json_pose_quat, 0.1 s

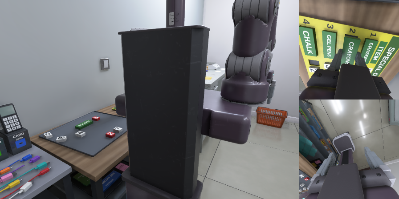R 294 -230 239, 0 0 -100, -21 -98 0, 94. L 413 495 63, -1 0 -100, 7 100 0, 43. Base. Camera -535 -202 457, 81 50 -30, 52 -86 -2
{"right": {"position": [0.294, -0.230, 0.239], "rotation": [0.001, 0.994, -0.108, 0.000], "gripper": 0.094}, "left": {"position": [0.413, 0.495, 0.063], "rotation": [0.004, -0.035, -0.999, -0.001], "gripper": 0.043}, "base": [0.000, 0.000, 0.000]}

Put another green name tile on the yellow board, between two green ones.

{"right": {"position": [0.293, -0.230, 0.239], "rotation": [0.001, 0.994, -0.108, 0.001]}, "left": {"position": [0.417, 0.494, 0.055], "rotation": [0.001, -0.034, -0.999, -0.002], "gripper": 0.031}}
